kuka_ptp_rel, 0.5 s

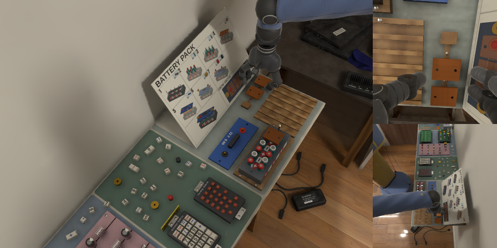R joints 98 24 -119 78 -66 13 114, 903 -179 80, -1 0 -100, 87 49 0, 65, tips 0 -24 177, 15 63 178, -15 63 178. Torso joints 757. Base. Camera 227 318 1092, 53 -15 -83, -40 -91 -9

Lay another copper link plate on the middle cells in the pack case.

PTP_REL {A1 -0.93, A2 -0.44, A3 -0.15, A4 -1.33, A5 0.50, A6 -0.15, A7 -0.67}
GRIP(64.4)
